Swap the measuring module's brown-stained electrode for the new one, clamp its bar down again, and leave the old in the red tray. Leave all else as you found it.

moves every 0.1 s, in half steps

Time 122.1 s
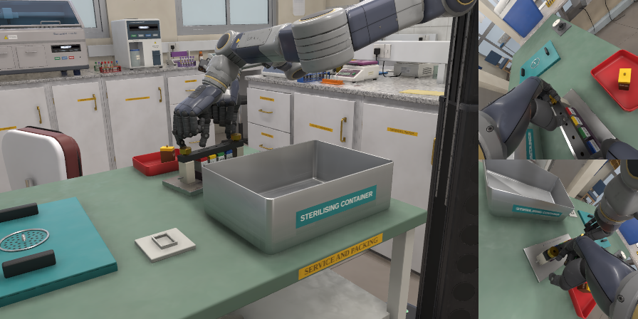C517 R492557514500600500479500402019t515523624i515570626m507544574r490540566l479539559e545520596 L471556485500600500584500555018t515476624i515430625m507457574r490460566l479461559e536499433

R543498509 L539498479
R547498491i501500500 L527500462i499499500e519498467
R544500473 L514500453e519494467
R523502461 L493500458i499495500
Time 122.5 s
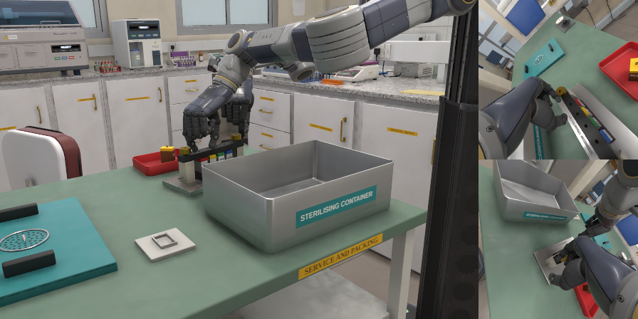C517 R501556512500600500479499402018t515523624i515569625m507544574r490540566l479539559e548522599 L476556478500600500583500555017t515476624i515432625m507457574r490460566l479461559e540499426

R500502460i500503500 L472502471
R475500476 L463500497i500498500
R462498493 L468498523
R459498511i499499500 L480496540
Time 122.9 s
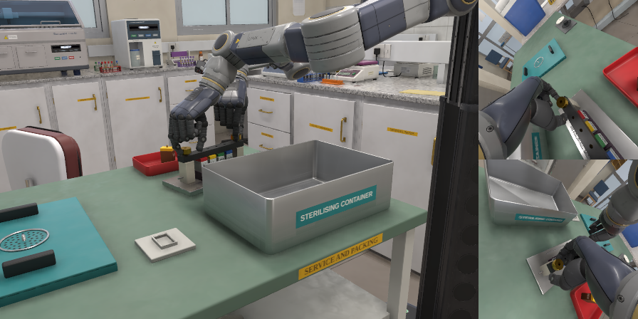C517 R495557506500600500480500402020t515523624i516573625m507544574r490540566l479539559e544520594 L468557477501600500583500556020t515476624i514427625m507457574r490460566l479461559e538499428

R466498526 L494496546i500502500
R486498534 L515498546i501505500
R506498538i500497500 L537498536i501507499e495500510
R528498527i500499500 L549498509i500506499e506500487
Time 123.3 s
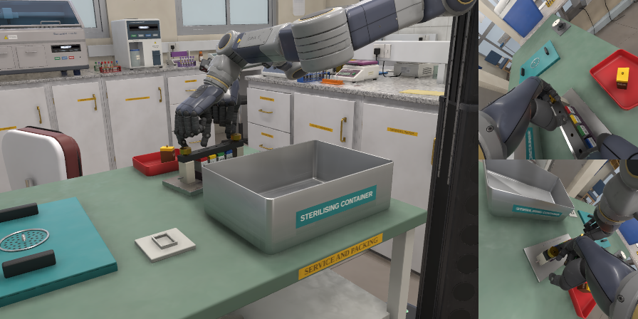C517 R493557514500600500479500402019t515523624i515570625m507544574r490540566l479539559e545520596 L472556486500600500584500555018t515476624i515430625m507457574r490460566l479461559e536499433

R543498509 L546496481i500501500e515500470
R545498490i501500500 L531498460
R542500474 L511500450i500499500
R524502463i500505501e489496487 L484500459i500499500
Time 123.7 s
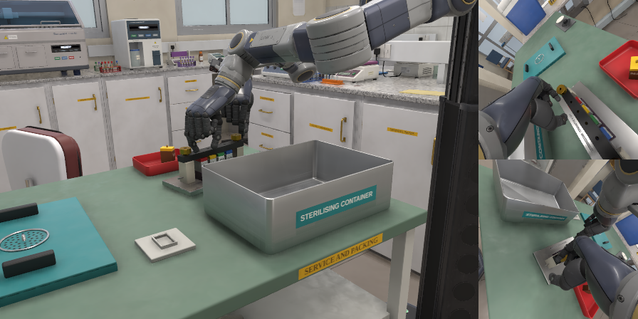C517 R501556512500600500479500402018t515523624i515568625m507544574r490540566l479539559e549523599 L477556478500600500583500555018t515476624i515430625m507457574r490460566l479461559e540499426

R502502460i500506501 L464500474
R477500476i500502500 L460500498
R464500493 L466500517
R459498511i499500500 L473498515
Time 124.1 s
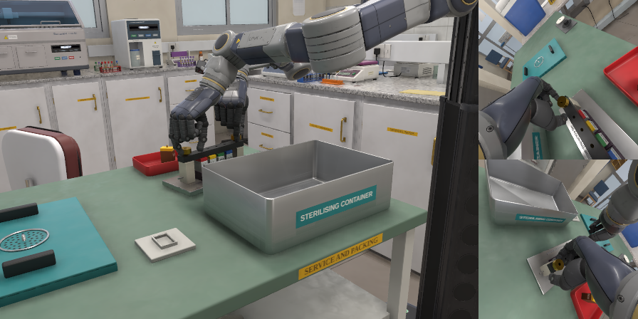C517 R496557506500600500480500402020t515524624i516573626m507544574r490540566l479539559e544520594 L468557476501600500583500556019t515476624i515428626m507457574r490460566l479461559e539499428

R463498527i499498500 L482500504
R481498540 L491500499i500502500
R505498547i500496499 Li500501500
R531498536i500499500
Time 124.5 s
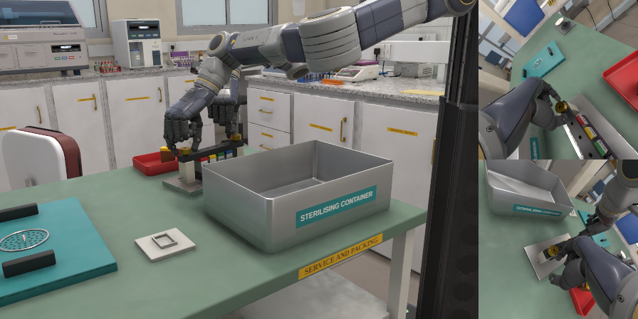C517 R492557515500600500479500402019t515523624i515570625m507544574r490540566l479539559e545520596 L466557477500600500583500555018t515476624i515430625m507457574r490460566l479461559e538499429

R545498517e523512526
R548498493e515508514
R542500474
R517500461
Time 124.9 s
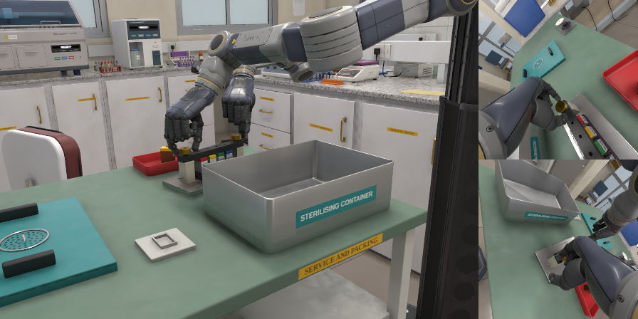C517 R502557513500600500479500402019t515523624i515570626m507544574r490540566l479539559e549523600 L466557477500600500583500555018t515476624i515430625m507457574r490460566l479461559e538499429

R494500456
R473498469 L502498499500502500500
R464498486
R474500490
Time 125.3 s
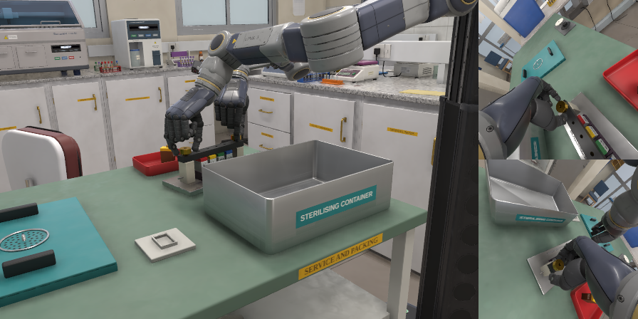C517 R496557506500600500480500402020t515523624i515572626m507544574r490540566l479539559e544520593 L466557476500600500584500554018t515476624i515430625m507457574r490460566l479461559e538499429

R486500488i499499499
R498500492
hold
hold
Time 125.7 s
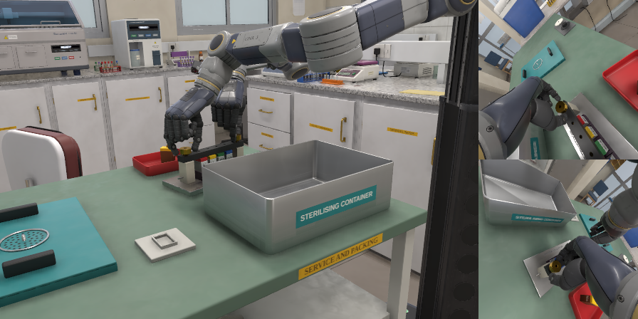C517 R495557505500600500480500402019t515523624i515570625m507544574r490540566l479539559e543520591 L466557477500600500584500554018t515476624i515430625m507457574r490460566l479461559e538499429

hold
hold
hold
R502498506 L508500504
R502496514 L512498511
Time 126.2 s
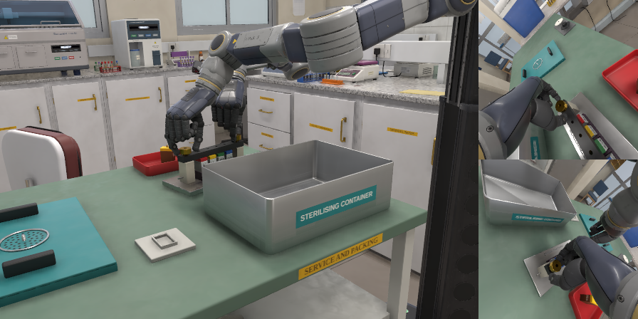C517 R495557505500600500480500402019t515523624i515570625m507544574r490540566l479539559e543520592 L467557477500600500584500554018t515476624i515430625m507457574r490460566l479461559e538499429

R490496522 L509498527e489494516
R478498528 L505498541
R485500537e501492515 L517498539
R504498539 L530498528i500505499
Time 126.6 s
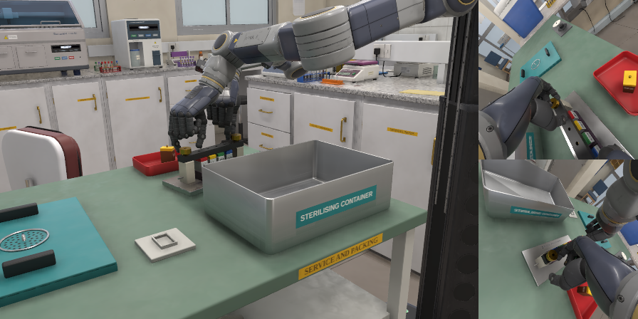C517 R491557512500600500479500402019t515523624i515571625m507544574r490540566l479539559e544519594 L469557484500600500584500554020t515476624i515427626m507457574r490460566l479461559e536498433

R528498527 L540498506i500506499
R544498511 L540498481i500505499
R547498491 L529500461
R543500471i501500501 L514500451
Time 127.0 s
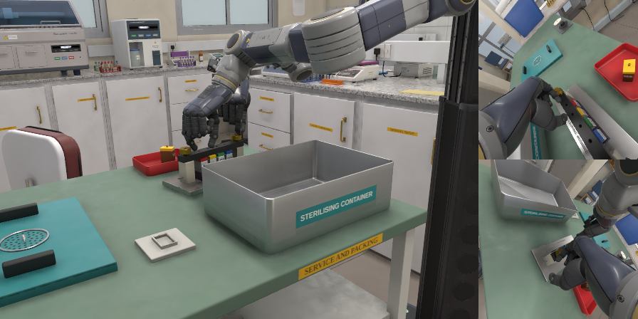C517 R499556514500600499479499402017t515523624i515567624m507544574r490540566l479539559e548522599 L476556480500600500584500554016t515476624i516434624m507457574r490460566l479461559e539500428

R523502461i500503501 L492500456i498497501e510494480
R499502458i500503501 L472502473i499497501e499490496
R475500476 L466500499i499497500
R463498495 L468498519i500498500
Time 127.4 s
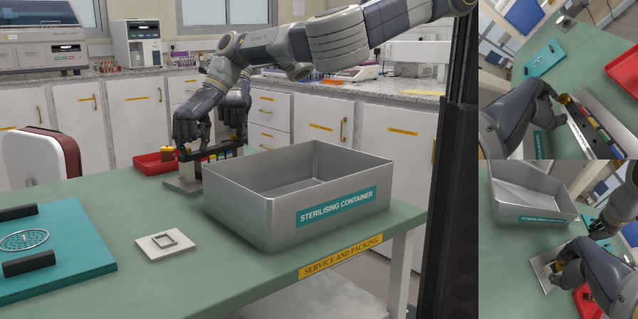C517 R497557506500600500480500402020t515523624i515572626m507544574r490540566l479539559e545521594 L470557476501600500584500555018t515476624i514430625m507457574r490460566l479461559e540498426

R461498511 L476498516
R466498524 L482498504
R484498535i500496499 L492500496i501502500
R505498536e512500525 L499498498i500501500
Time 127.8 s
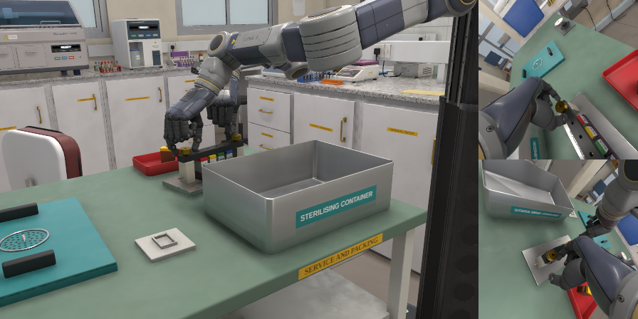C517 R491557512500600500479500402019t515523624i515571625m507544574r490540566l479539559e544520594 L466557477500600500584500554018t515476624i515430625m507457574r490460566l479461559e538498429

R527498525
R544500511i500499500
R548500493
R546502474
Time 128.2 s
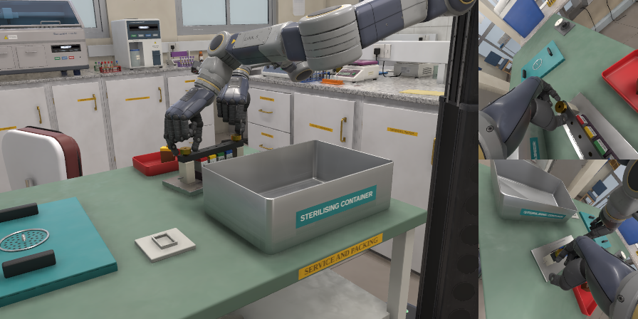C517 R499556514500600500479499402016t515523624i515565625m507544574r490540566l479539559e548522599 L466557477500600500584500554018t515476624i515430625m507457574r490460566l479461559e538498429

R524502463i500505501
R500500460i500505501
R477498474
R467500488i500501500
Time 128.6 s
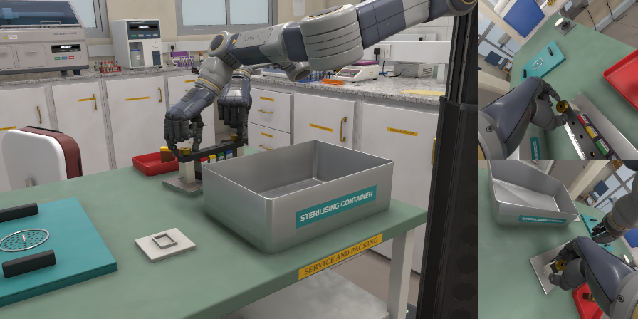C517 R498557506500600500480500402019t515523624i516571626m507544574r490540566l479539559e546521594 L466557476500600500584500554018t515476624i515430625m507457574r490460566l479461559e538498429

R474500492
R488500489
R499500490
hold
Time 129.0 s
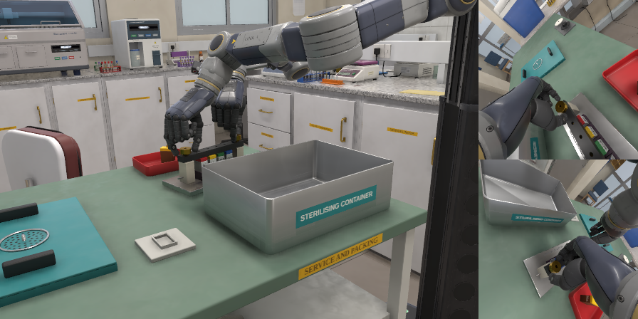C517 R495557504500600500480500402019t515524624i515571626m507544574r490540566l479539559e543520591 L466557477500600500584500554018t515476624i515430625m507457574r490460566l479461559e538498429

hold
hold
Rt500505500i499496500 Lt500496500i500504500
Ri499495500 Lt500495500i500505500
Rt500505500i500494500 Li500505500
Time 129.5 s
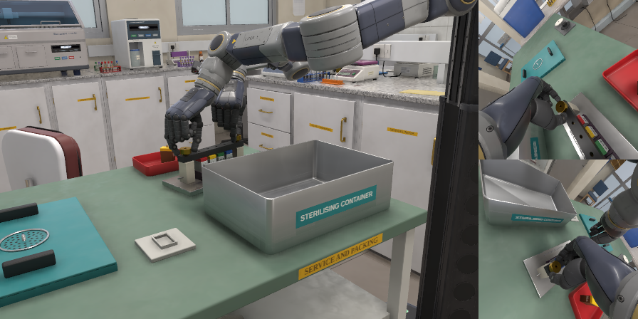C517 R495557504500600500480500402015t515526625i515568626m507544574r490540566l479539559e543520591 L466557476500600500584500554014t515473624i515433625m507457574r490460566l479461559e538498429

Rt500500499i501494500 Lt500496500i500505500
Rt500499500i501494500 Lt500501500i500505500
Rt500502499i500498499 Lt501497499i501504499
Rt501508499i501494498m500500499r500500499l500500499 Lt501492498i501508498m500500498r500500498l500499498
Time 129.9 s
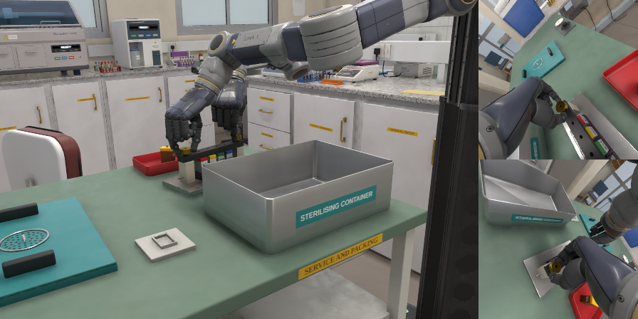C517 R495557504500600500480500402013t515526624i515564626m507544574r490540566l479539559e543520591 L466557476500600500584500554012t515473624i515436626m507457574r490460566l479461559e538498429

Rt501514497i501490497m500500497r500500497l500500497 Lt501486496i502512496m500500497r500500497l501500497
R503498501500502500500t501515496i502488496l501500497 L503498501500502500500m500500497r500500497l501500497
R502498499500512500500m500500497r500500497l501501497 L503498501500512500500t501486497i502513496m500500497r500500497l501500497
R502498499500526500500i502487496m500500497r500500497l501501497e505502509 L503498501501526502500m500500497r500500497
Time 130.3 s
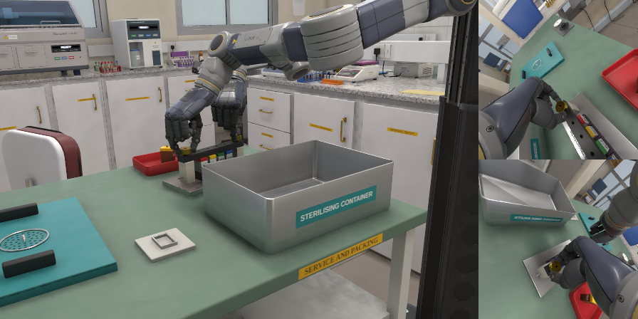C517 R495557504500600500476500403011t515528624i516563625m507544571r490540563l479539556e544520591 L466557476500600500586500551010t515471624i515436625m507457571r490460562l479461556e538498428

R503498501500546500500m500500497 L503498501501546502500m500500497r500500497l500500498
R503498501501564502500t503514497i502488497m500500497r500500497l500500498 L503498501500564500500m500500497r500500497l500500498e527490455
R502498499501572502500 L503498501500570500500
R502498499500572500500m500500497r500501497l500501498 L503498501500572500500t501487496m500500497r500499498l500499498e527488462
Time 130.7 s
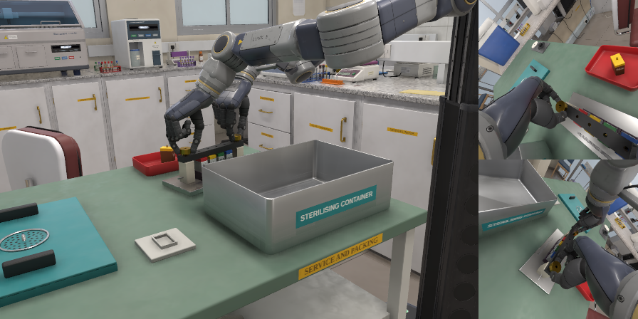C517 R495557504500600500437500423011t514528624i516563625m507544568r490540559l479540554e546523592 L466557476500600499599500510009t515471624i515436625m507457567r490460559l479461553e544497419

R504498501500572500500 L504500501502572499500
R504498501500572500500i501488496m500500497l500501498 L504500501502572499500m500500497r499499498
R504500499500570500500t504514496m500500497r500501499 L504498501500570500500e508486487
R504498499500568500500 L503498501500568500500t500489497m500499498r500499499l500499499
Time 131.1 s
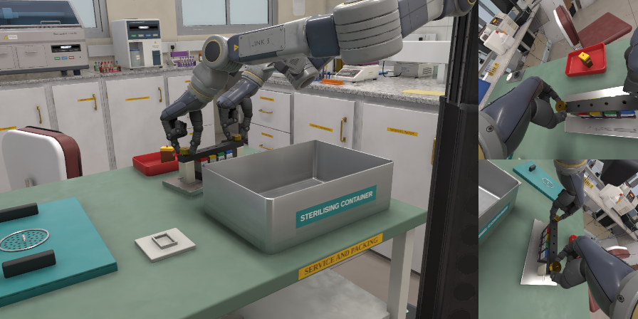C517 R495557504500600500406500467011t514528624i516563625m507544564r490541557l478541551e547527585 L466557476500600500590499457009t515470624i515435625m507457564r490459557l479460552e548494414

R504498499500568500500e485496448 L503498501500568500500
R504500499500568500500m500501499r499501499l500501500 L503498501500568500500
R504498499502570499500 L504498501500570500500m500499500r499499499l500499500
R504498499502570499500 L504498501502572499500e471516541
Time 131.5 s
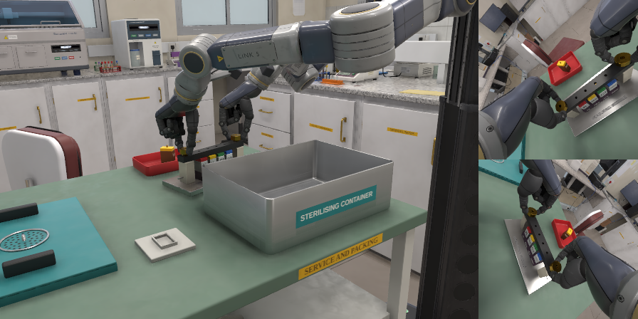C517 R495557505500600499402500518011t514529624i515563625m507545562r490542556l478542551e545526573 L466557476500600499557499418010t515470624i515435625m507455563r490458556l478459551e547499417

R504498499502558499500 L504498501503560501500
R504498499500542500500 L505498503501542502500
R504498499500524500500 L505498503500524500500
Rt506513497r500501500
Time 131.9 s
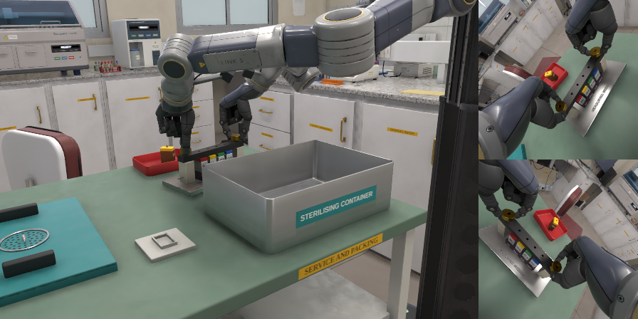C517 R495557505499600499413500550011t514529624i515564625m507545562r490542556l478542551e544525563 L466557477500600501527501404010t515470624i515435625m507455563r489458556l478458551e542500423

hold
hold
R503498501500500500500
hold
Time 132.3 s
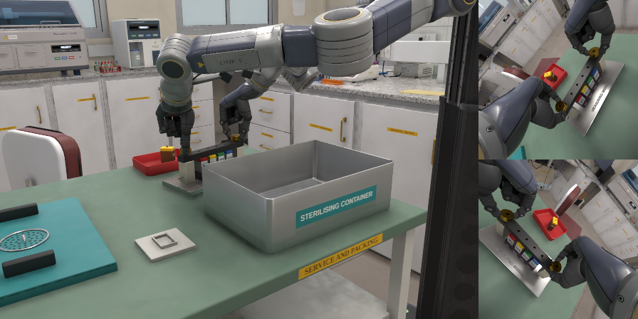C517 R495557505499600500414499550011t515529624i515564625m507545562r490543556l478542551e544525563 L466557477500600501526501403010t514470624i515435625m507455563r489458556l478458551e542500424

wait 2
Rt503510497i501490497 Lt501492498i502511497
Rt501503499i500497499 Lt500497499i500504499
Rt500499500i500501500 Lt500501500i500499500
Rt500498500i500502500 Lt500502500i500498500
Rt500497500i500503500 Lt500503500i500497500
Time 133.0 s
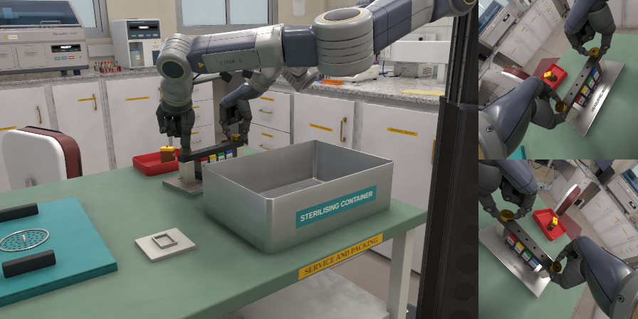C517 R495557504499600499414499550014t515527624i515566626m507545562r490543556l478542551e544525563 L466557477500600501526501403013t514472624i515433626m507455563r489458556l478458551e542500424

Rt500496500i500504500 Lt500504500i500496500
Rt500496500i500505500m500499505r500498503l501498503 Lt500505500i500496500m500501505r500500503l501502503
Rm500498507r500499503l500499503 Lt501503500m500501506r500501504l500501503
Rm499499508r500498506l500499504 Lt501502500m499500506r500502507l500501504
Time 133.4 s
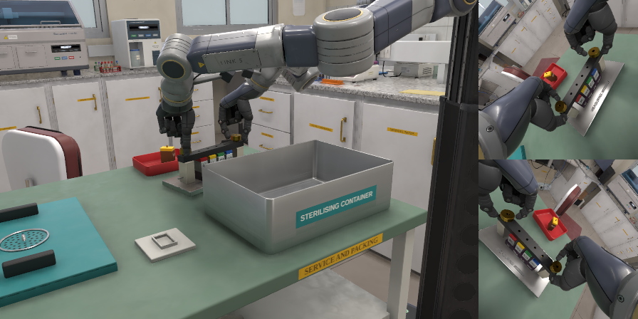C517 R495557504499600500414500550020t515523624i515571626m507544567r490542559l478541553e544525563 L466557476500600501526500403019t514477624i515429626m507456567r490458559l478459553e542500424

Rm499500506r500500504l500499502 Lm499500506r500500504
R503500501500496500500m500500502r500500504l500500502 L503498501498498501500m500500502r500499503
R503500501500482500500m500500502r500500502l501498503 L501498502498484501500m500500502r500500502l501502503
R501498502500464500500m500500502r500500502 L501498504500464500500m500500502r500500502
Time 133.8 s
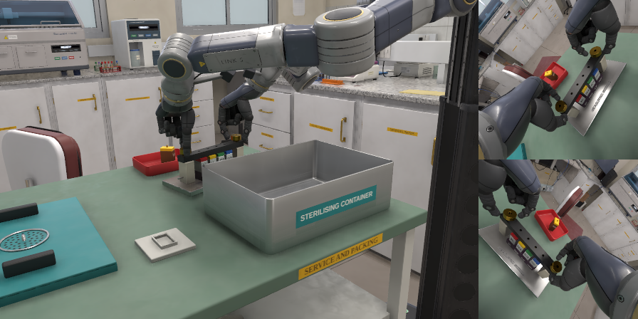C517 R495557504499600500411500545020t515522624i515572626m506543572r490541564l478540557e544525565 L466557476500600500531500405020t515477624i515428626m506456571r490458563l478460556e543500423

R503498501500446500500r500500502l501499503 L503500503500446500500l501501503
R503500503500434500500 L503498501500434500500m500500502r500501501e527482462
R503498503500428500500m500500501r500499501 L503498503500428500500r500501501e521476468
R503498503500428500500 L503498503500428500500m500500501e516502484
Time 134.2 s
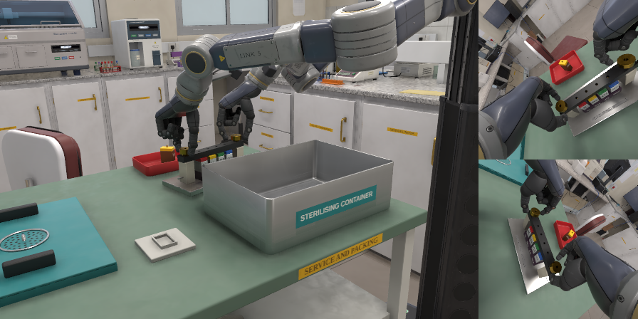C517 R495557504500600500400500499020t515522624i515572626m506543574r490541566l479539559e546528577 L466557476501600500571499430020t515477624i515428626m506456574r490459565l479461559e548497415

R503500501500430500500 L503498503500430500500e513532500
R501500502500426500500e505492555 L503500503500426500500e510558518
R501498502499418498500 L501500502498416501500e505578541
R503498503499410498500 L500498500498408501500
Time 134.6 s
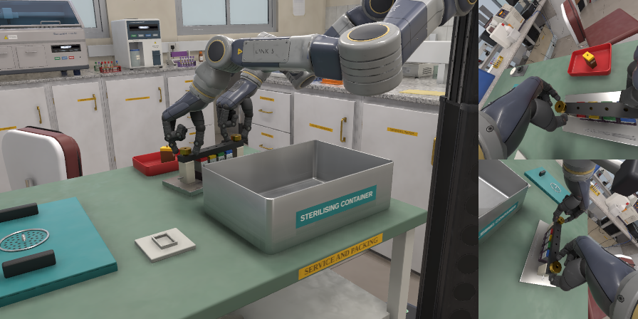C517 R495557504500600501417501444020t515522624i515572626m506543574r490540566l479539560e547526589 L466557477500600500598500480020t515477624i515428626m506456574r490460566l479461559e551509418

R501498504498408501500 L502498499498404501500
R501498502498410501500 L503498501498406501500
R501498502497426499500 L503500501497426499500
R500498500497448499500 L503502501497448499500
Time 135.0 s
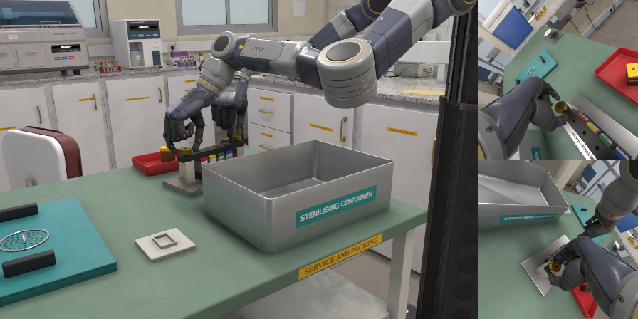C517 R495557505500600500468500405020t515522624i515572626m506543574r490540566l479539560e544520592 L466557477500600500590500544020t515477624i515428626m506456574r490460566l479461559e544513430

R502498499500472500500 L504500499499472498500
hold
hold
L503498501498500501500
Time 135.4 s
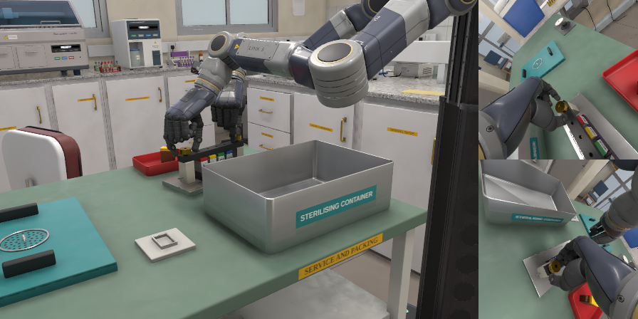C517 R495557505500600500480500402020t515522624i515572626m506543574r490540566l479539560e543519591 L466557477500600500584500555020t515477624i515428626m506456574r490460566l479461559e543513433

hold
hold
hold
hold
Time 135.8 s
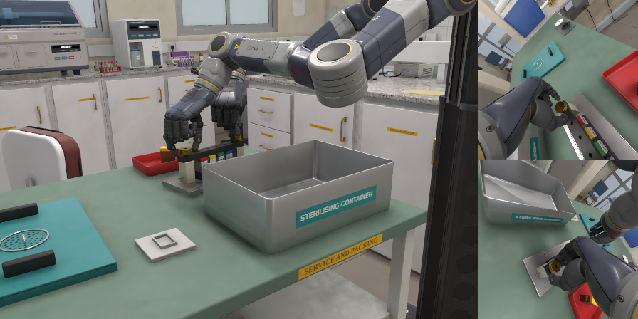C517 R495557505500600500480500402020t515522624i515572626m506543574r490540566l479539560e543519591 L466557477500600500584500555020t515477624i515428626m506456574r490460566l479461559e542513433

R504498499
L504500499
hold
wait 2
Rt500505500i500494500 Lt500496501i500506500
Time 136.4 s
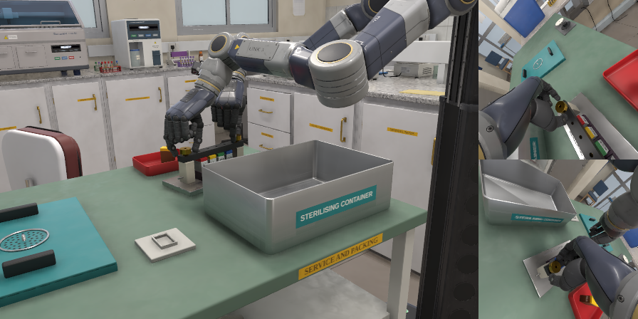C517 R495557504500600500480500402020t515522624i515572626m506543574r490540566l479539560e543519591 L466557476500600500584500555020t515477624i515428626m506456574r490460566l479461559e543513433

hold
Ri500494500 Lt500495500i500506500
Rt500499500i500494500 Lt500493500i500507500
Ri500494500 Lt500494499i500502499
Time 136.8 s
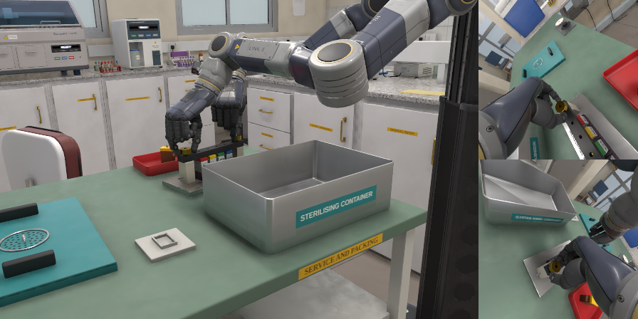C517 R495557504500600500480500402014t515525624i515566626m506543574r490540566l479539560e543519591 L466557476500600500584500555013t515473625i515434626m506456574r490460566l479461559e543513433

Rt500503499i500497499 Lt501496499i501505499
Rt501508499i501493498m500500498r500500499l500501499 Lt501491497i502509497m500500498r500500499l500499499
Rt501511498i501491497m500500497r500500497l501500497 Lt501487496i502514496m500500497r500500497l501500497
R503498501500506500500i501490497m500500497l501500497 L501498502500506500500t501486496m500500497l501500497
R504498501500516500500t501510498i502489497m500500497r500500497l501501497 L501498502500518500500t501488497i501511497m500500497r500500497l501500497
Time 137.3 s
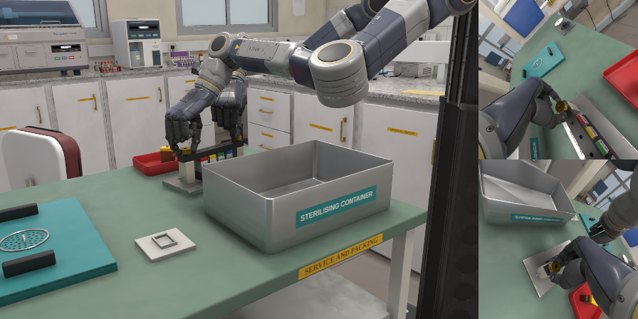C517 R495557504500600500478500402012t515526624i515564626m506543572r490540563l479539557e543520591 L466557476500600500585500553011t515472624i515436625m506456572r490460563l479461557e543513433

R504498501500534500500m500500497r500500497l501501497 L503498501501534502500t501493498i501507498m500500497r500500497l501500498
R504500501500554500500t502506499i501493498m500500497e512512511 L503498501501554502500t501492498i501508498m500500497l500500498e522496459
R503500501498568501500t503508499i501492498m500500497r500500497l500500498 L503498501500568500500t500491498m500500497r500500497l500500498
R503498501498572501500t503509498i501491497m500500497l500500498 L503498501500572500500i501509498m500500497l500500498
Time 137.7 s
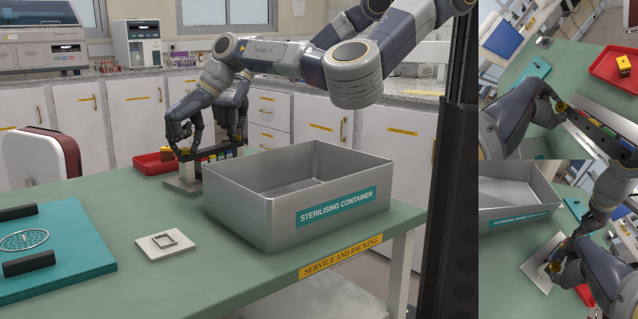C517 R495557504500600500444500417012t513526624i515563626m507544568r490540560l479540554e546523593 L466557476500600499598500518011t516472624i515436625m507456568r490460560l479461554e548513425

R504498501500572500500t503511498i501490497m500500497r500501497 L503498501502572499500t499490497i502510497m500500497r500499497l500499498e524488463
R504500499500572500500t504512497i502488496m500500497l500501498 L503498501502572499500t499489497i502512496m500500497
R504498499500574500500t504513497i502487496 L504498499502572499500t499488497i502513496m500500497l500499499
R504498499502574499500i502486496m500501498r500501499e488504451 L504498499500572500500t499487497m500499498r500499499l500499499
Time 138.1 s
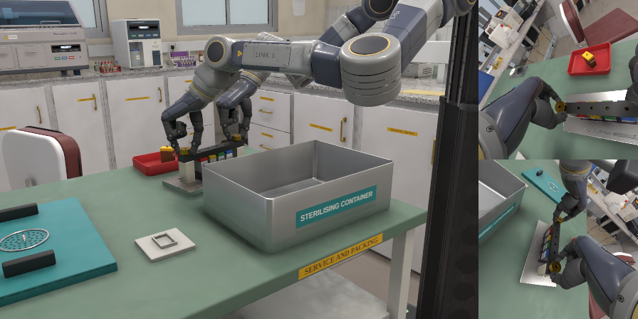C517 R495557505500600499408500460012t513527624i516563625m507544564r490541557l479541552e547527587 L466557477501600500593499464011t516471624i515436625m507456564r490459557l478460552e552510418

R504498499502572499500r500501499l500501499 L502498499501572502500t499488497
R504498499501572502500i502487496 L502498499503572501500r500499499l500499499
R504498499501572502500r499501499 L502498499500572500500
R504498499502572499500e484486432 L502498499500572500500
